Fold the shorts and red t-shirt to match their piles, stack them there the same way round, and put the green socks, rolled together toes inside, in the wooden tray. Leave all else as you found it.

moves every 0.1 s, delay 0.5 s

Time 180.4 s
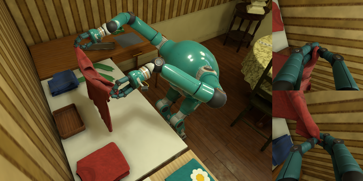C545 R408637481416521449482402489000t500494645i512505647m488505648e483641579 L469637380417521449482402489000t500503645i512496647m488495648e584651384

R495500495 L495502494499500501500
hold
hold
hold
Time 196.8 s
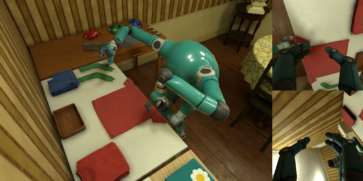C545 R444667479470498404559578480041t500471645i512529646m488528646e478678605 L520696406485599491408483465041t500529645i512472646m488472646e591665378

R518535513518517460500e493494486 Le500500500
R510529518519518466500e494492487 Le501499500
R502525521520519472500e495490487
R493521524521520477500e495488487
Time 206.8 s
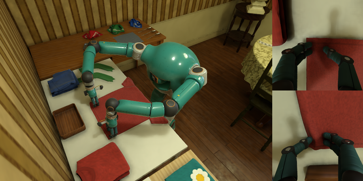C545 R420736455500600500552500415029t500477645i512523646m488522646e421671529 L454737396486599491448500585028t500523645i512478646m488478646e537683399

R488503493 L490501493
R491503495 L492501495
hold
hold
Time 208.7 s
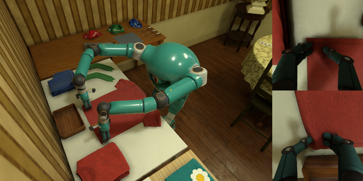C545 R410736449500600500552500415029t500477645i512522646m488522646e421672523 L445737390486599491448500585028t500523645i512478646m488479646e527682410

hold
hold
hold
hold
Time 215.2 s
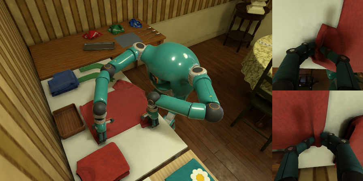C545 R441736387488598486552494415013t500484645i512514647m488515646e451678470 L518737413499600500448499586010t500514645i512488647m488486646e586670379

R497503503t500504500i500494500m500495500 L499503502t500500499
Rt500505500m500495500 Lt500501500i500502499m500505500
Rt500505500i500494500m500494500 Lm500506500
Rt500502499i500493499m500493499 Lm500506500
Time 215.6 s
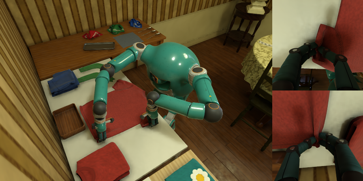C545 R441736388488598486552495415005t500488645i512510647m488510647e450678470 L518737413499600500448499585001t500509645i512493647m488490646e585670379

Rt500507497i500493497m500493497 Lt500494498i500506498m500504498
R498505501t500520490i500484492m500484492 Lt500483491i500515493m500512493
Rt500530482i500477487m500477486 Lt500473484i500523488m500520488
Rt500533480i500475486m500474485 Lt500471481i500525486m500523487
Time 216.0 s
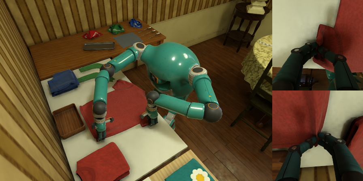C545 R441736388487598487552496415000t500490646i512508648m488507648e450678470 L518737414499600500448500585000t500510646i512494647m488494647e584670379

Rt500531480 Lm500522487
Lt500472482
hold
Rt500530481
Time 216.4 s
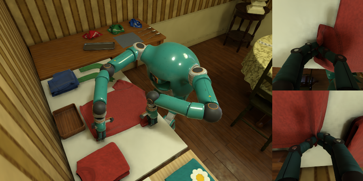C545 R441736388487598488552496415000t500491646i512505647m488505648e450678470 L517737414499600500448500585000t500509645i512495647m488496646e584670379

hold
R499503501500500500500 L500501500
R499501501499500499500 L500495501498500499500
R498499502497500498500 L499488502497500498500
R498497503495500496500 L496481505496500497500
R498494503495499496500t500527484i500478489m500478488 L495478508496500497500e484485505
R498494504495499496500t500521488i500483491m500483491 L493479511496500497500e480483507
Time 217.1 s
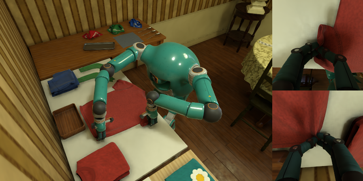C545 R440736388487598487552496415000t500492645i512505647m488504647e450678471 L517737414499600500448500585000t500508645i512495647m488497646e584670379

R498494504494499496500t500515492i500487494m500487494 L492481513496500497500
R497495505495500496500t500515493m500488494 L491483515496500497500
R496494505495500496500 L489485516496500498500
R496495506495499496500 L489487518496500498500
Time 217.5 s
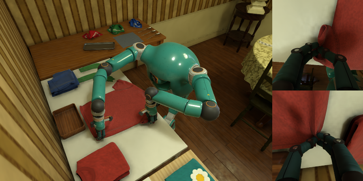C545 R440734389492598482552489416000t500493645i512505647m488504647e445678475 L516730416503600495448506585000t500508645i512495647m488497646e579666381

R497496506495499496500 L489488519497500498500
R497497506496500497500 L488490519497500498500
R496497506496500497500e490498514 L487492520497500498500
R496497506496499496500 L487494520496500498500
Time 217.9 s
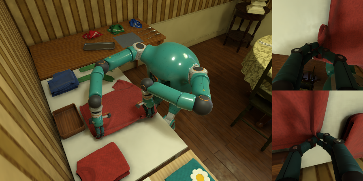C545 R439732391497596474552479417000t500492646i512505647m488504647e439678481 L513723422507599489448513585000t500508645i512495647m488497646e569660384

R496497506496499496500 L487495520496500498500
R496498507496500497500 L487496521497500498500e475491518
R496498506496500497500 L487499521497500498500
R496499506496499497500 L487500521497501498500
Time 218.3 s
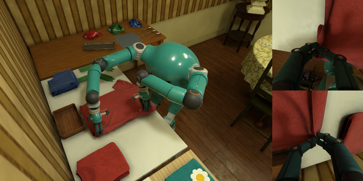C545 R437730393502594467551471419000t500492646i512505647m488504647e434678488 L508718430510598484449519584000t500508645i512495647m488497646e558657390

R496501507495499497500 L487502521497500498500
R496500507495500496500 L487503521497500498500
R496501506496500496500 L487505521496500498500
R496501506496499496500 L488507520496500498500
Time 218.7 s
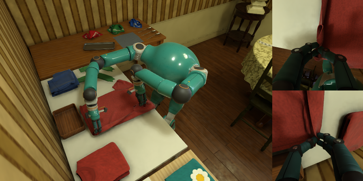C545 R436729396507592461550463422000t500492646i512505647m488504647e431679493 L502716439513597478450525583000t500508645i512495647m488497646e546654398

R497502506495499496500 L488509519496500498500
R497503506495500496500 L488511518496500498500
R497503505495499496500 L489513517496500498500
R497504505495499496500 L490516516496500498500e483505523
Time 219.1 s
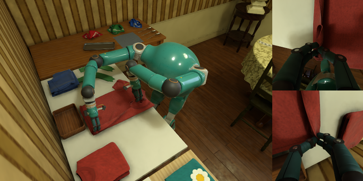C545 R434729399512589455549456425000t500492646i512505647m488504647e427681500 L497718449516595473451531581000t500508645i512495647m488497646e536654407

R497505504494500496500 L491518514496500498500e485500525
R497506504494500496500 L493520511496500497500e486499526
R498506503494499496500 L495521508496500497500
R499504501495499497500 L497518505497500498500
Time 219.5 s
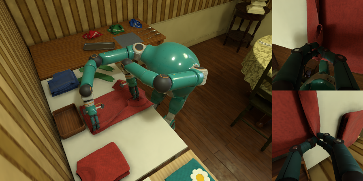C545 R433730401518584449547447429000t500492646i512505647m488504647e425684506 L492723457519593468452538579000t500508645i512495647m488497646e527656417

R500504501497500497500 L499513502498500499500
R500502500
hold
hold
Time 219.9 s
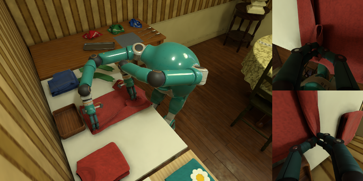C545 R432732403523578442544439434000t500492646i512505647m488504647e423688511 L489731461523589462454545576000t500508645i512495647m488497646e521657428

R500499500 L499499501
R500498501t500511494i500492495m500492495 L499498501t500478487i500519490m500516491
R499497501t500498498i500504498m500505498 L499498501t500495495i500502496m500500497
R499497501t500487500i500515500m500516500 L500498501t500512500i500486499m500484500
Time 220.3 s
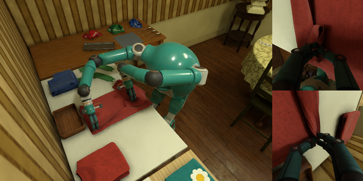C545 R432733403525576440542436436000t500492646i512505647m488504647e423689512 L489734462524588460454547576000t500508645i512495647m488497646e519659429

R499497501t500483501i500517500m500518500 L500498501t500517501i500482500m500480501
R500497501t500485501i500515501m500516501 L499497501t500519502i500481501m500479501
R499497501t500493500i500507500m500508500 L499497501t500509501i500490501m500490501
R499497502 L499498502i500497500m500497500
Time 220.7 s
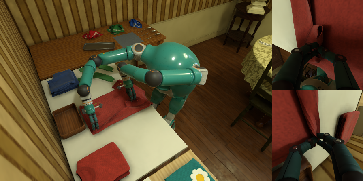C545 R432732403525576440542436436000t500492645i512506646m488505646e423689513 L488734462524589460454547576000t500508644i512495647m488497646e519659430

R497498505501500501500 L497498505501500501500t500499500
R494499509502500502500 L494498509503500502500
R491499514504500502500 L492497513505500503500
R490499517505500503500 L491496515506500504500
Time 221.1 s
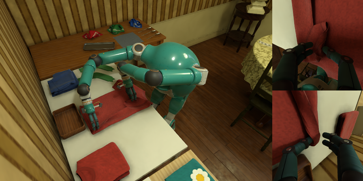C545 R431731403525576440542436436030t500476645i512523647m488523647e423688513 L488733463524589460454547576032t500525645i512476646m488476646e519659430

R489497519506500503500 L493494512507500504500
R490496519506500504500 L495492509507500504500
R491493518507501505500 L496491506508500505500
R494490517509501505500 L497489505508500505500
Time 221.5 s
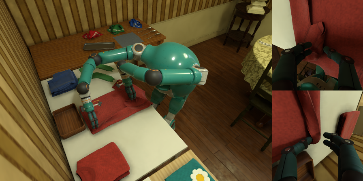C545 R429731407523578443544439434030t500476645i512523647m488523646e422687515 L486732466522591464453542577031t500525645i512476646m488476646e519659431

R496486516509500505500 L498488503507500504500
R498485515508500504500e501482503 L499487502506500504500
R499484515507500504500e500483503 L499486501506500504500
R500484514506500504500 L499486501506500503500e507495491
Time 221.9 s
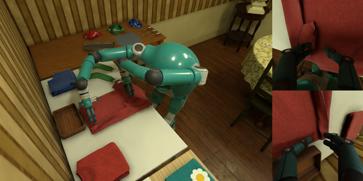C545 R424729415518585450547448429030t500476645i512523647m488523646e421683519 L483728471516595474451531581031t500525645i512476646m488476646e520658429

R500489512506500503500 L501490500504500502500
R499487507503500502500 L499490500503500502500
R500497505 L500498500
R500498501501500500500 L500499500
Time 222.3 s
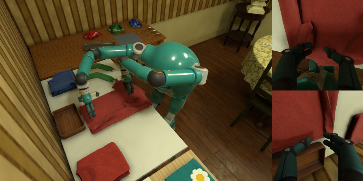C545 R423722422512591460549459423030t500476645i512523647m488523646e421676520 L482723472509598484449519584031t500525645i512476646m488476646e523655424

hold
hold
R502501495501500502500t500495500i500505500m500504500 L501501497501500501500t500505500i500495500m500495500
R505502489503501504500t500487500i500513500m500513500 L502502493502500502500t500513500i500487500m500487500
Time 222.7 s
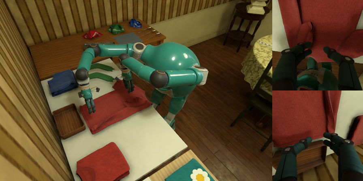C545 R423718426509593465550465421030t500476645i512523647m488523646e422673521 L482719472507599488449514585031t500525645i512476646m488476646e525654421

R508503484505501505500t500486500i500514500m500514500 L504503489503500502500t500519500i500481500m500481500
R509503481505501506500 L505504488503500502500
R509504481506501507500 L504505488504500502500m500491500
R509504481506501507500 L504505488504500502500
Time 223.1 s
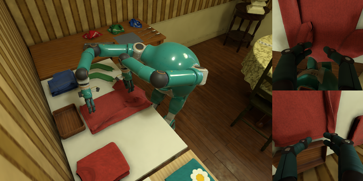C545 R423718426508594466551467420032t500475645i512524647m488524646e422672520 L482719472507599489449513585033t500525645i512476646m488476646e526654421

R509504480507501508500 L505506488504500502500
R509505480508501509500 L505507488504500503500
R509507481509501510500 L505507488505500503500
R508508482509501510500 L504508489506500503500
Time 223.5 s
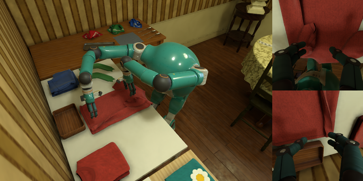C545 R427720418499597474552478417058t500462645i512537647m488537646e425672508 L484721467504600494448507585068t500543645i512458646m488458646e530656414

R506510485507501509500 L503511491505500503500
R504513489505501507500 L503514494503500503500
R503517492 L503518497502500501500
R502519494501500501500 L502519497
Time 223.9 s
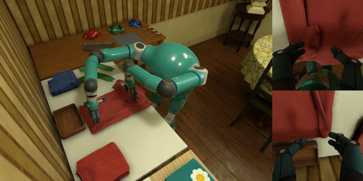C545 R430722410487598486552494415059t500461645i512538646m488538646e432671493 L486724462500600500448500586070t500544645i512457646m488457646e535659406

R501517497 L501516498
R500511498 L500511500
R500506500 L500506501
hold
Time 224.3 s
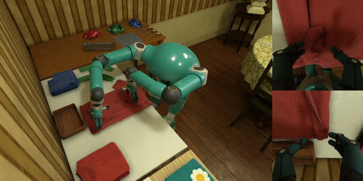C545 R432727405477597494551507414059t500461645i512538646m488538646e438672483 L487730460496600506448493585070t500544645i512457646m488457646e539664400

hold
hold
R499500502 L499500502
R497500504 L497500505
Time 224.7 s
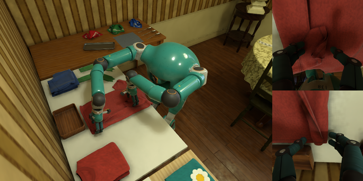C545 R432733404477597494551507414059t500461645i512538646m488538646e439675482 L487735459497600506448493585070t500544645i512457646m488457646e538667400

R495500507 L495499508
R495500509 L495499509
R495500509 L495500510
R495500509 L494500510
R495500509 L494500510
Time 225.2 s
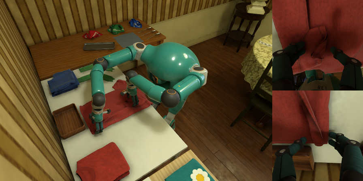C545 R432733405477597494551507414059t500461645i512538646m488538646e438675483 L487735460497600506448493585070t500544645i512457646m488457646e538667400

R495500509 L494500510
R494500509 L495500510
R495500509e495496508 L495500510
R495500509 L494499510e494496508
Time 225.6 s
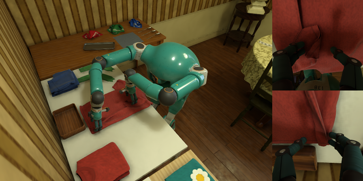C545 R430733409477597494551507414059t500461645i512538647m488538646e435675487 L484735465497600506448493585070t500544645i512457646m488457646e534667404

R495500508 L494499510
R495500507 L496500508
R497501505 L497501505
R498500503 L498500502
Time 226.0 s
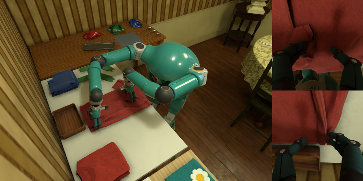C545 R427733413477597494551507414060t500461645i512538646m488538646e433674491 L482735469497600506448493585070t500544645i512457646m488457646e531667407

hold
R500500500
hold
Rt500504500i500496500m500496500
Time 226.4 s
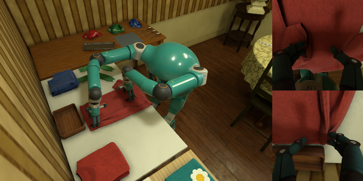C545 R426733416477597494551507414060t500461645i512538647m488538646e431674494 L480735472497600506448493585070t500544645i512457646m488457646e529666410

R500500499500500499500t500505500i500495500m500495500 L500500501
R500499499t500505500i500495500m500495500 L499500503
R500499499500500499500t500505500i500495500m500495500 L498500504
R501499499t500505500i500495500m500495500 L498499504
R501499499499500499500t500505500i500495500m500495500 L498499504
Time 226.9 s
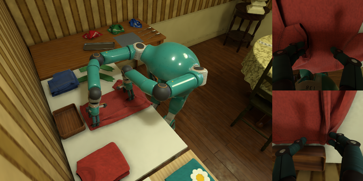C545 R425733416477597494551507414059t500462645i512538647m488537646e431674494 L480735472497600506448493585070t500544645i512457646m488457646e528666411

Rt500505500i500495500m500495500 L498500504
R500500499500500499500t500505500i500495500m500495500 L498500504
Rt500505500i500495500m500495500 L498500504
R500499499500500499500t500505500i500495500m500495500 L498500504
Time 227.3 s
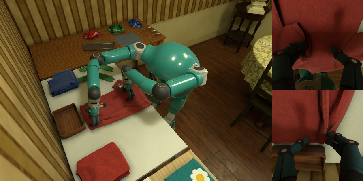C545 R425732416478597494551506414047t500468645i512532647m488531647e431674494 L479734474497600506448493585070t500544645i512457646m488457646e528666412

R500499499499500499500t500505500i500495500m500495500 L498500504
R500499499499500499500t500505500i500495500m500495500 L498499503
R500499499t500505500i500495500m500495500 L498499503
R500499499500500499500t500505500i500495500m500495500 L498500504
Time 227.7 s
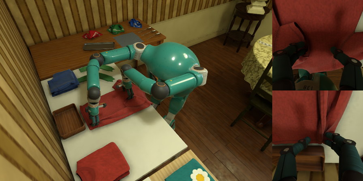C545 R426732415480598493551505414035t500474645i512526647m488525647e431674493 L479734476497600506448493585070t500544645i512457646m488457646e526666413

R501499499t500505500i500495500m500495500 L498500504
R501499499499500499500t500505500i500495500m500495500 L498500504
R501499498499500499500t500505500i500495500m500495500 L498500504
R500500499500500499500t500505500i500495500m500495500 L498500504
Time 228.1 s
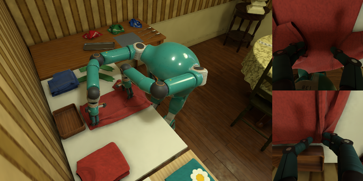C545 R426732415481598493551503414023t500480645i512521647m488520647e431674494 L478734477497600506448493585070t500544645i512457646m488457646e525666415

R500500499500500499500t500505500i500495500m500495500 L498499504
R500499499500500499500t500505500i500494500m500495500 L498499504
R500499499499499499500t500505500i500494500m500495500 L498500504
R501499499499499499500t500505500i500494500m500495500 L499500504
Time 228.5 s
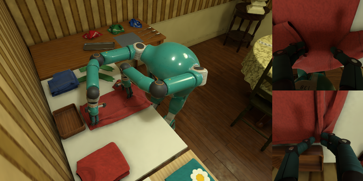C545 R426731414482598492551502414012t500486645i512515647m488514647e431674494 L477734479497600506448493585070t500544645i512457646m488457646e524667416

R500499499500500499500t500505500i500494500m500495500 L499500503
Rt500505500i500494500m500495500 L499500502
Rt500505500i500493499m500494500
Rt500507497i500492497m500494498
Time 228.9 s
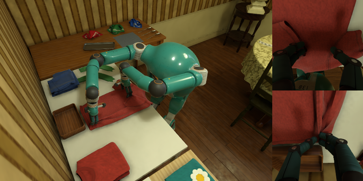C545 R426731413484598491552501415000t500492645i512509647m488508647e431674493 L476734481497600506448493585070t500544645i512457646m488457646e523667418

Rt500519489i500483491m500485492
Rt500529481i500475486m500477487
Rt500530479i500473484m500477486
Rt500526482i500480488
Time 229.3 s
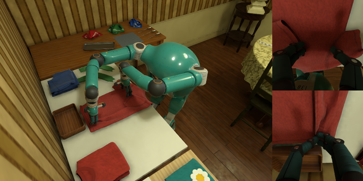C545 R426731413485598491552500415000t500495647i512506648m488504647e431674493 L476734482497600506448493585070t500544645i512457646m488457646e523667419

Rm500480488
Rt500521485
hold
hold
